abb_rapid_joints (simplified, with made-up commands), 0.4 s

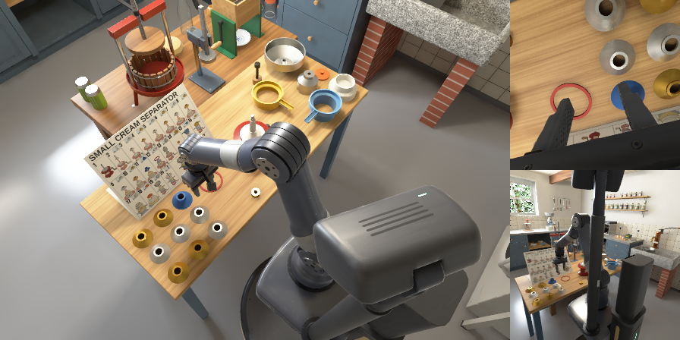R joints -6 31 92 0 56 7, 488 46 148, 1 0 -100, 1 100 0, 54. Torso joints 481. Base. Camera 17 348 1155, 33 -39 -86, -76 -65 1
MoveAbsJ [-6.3,31.5,92.1,-0.3,56.0,7.0], v10, fine, tool0;
g_MoveTo 54.2;
Set_torso [480.7];
Set_base [0.0,0.0,0.0];

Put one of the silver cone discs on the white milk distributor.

MoveAbsJ [-13.0,39.9,94.5,0.0,45.2,13.5], v300, fine, tool0;
Set_base [0.1,-0.2,0.0];
